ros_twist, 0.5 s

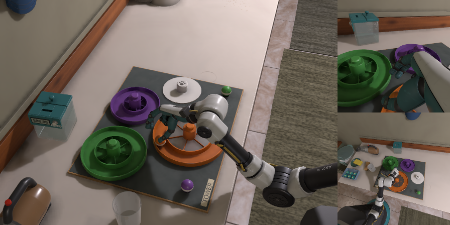R 653 -226 80, 42 40 -81, 83 -53 16, 46, tips 15 16 124, 24 77 125, 6 77 125, -10 40 66, -21 39 59. Base. Camera 307 547 1035, 25 -65 -72, -93 -36 0

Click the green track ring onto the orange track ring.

twist: {linear: {x: 0.165, y: 0.092, z: 0.059}, angular: {x: 0.24, y: 0.15, z: 0.16}}
gripper: {position: 0.046}
thumb: {thumb_x: 0.000, thumb_y: 0.000, thumb_z: 0.000}
index: {index_x: 0.000, index_y: 0.000, index_z: 0.000}
middle: {middle_x: 0.000, middle_y: 0.000, middle_z: 0.000}
ring: {ring_x: 0.000, ring_y: 0.000, ring_z: 0.000}
little: {little_x: 0.000, little_y: 0.000, little_z: 0.000}
cmd_vel: {linear: {x: 0.000, y: 0.000}, angular: {z: 0.000}}
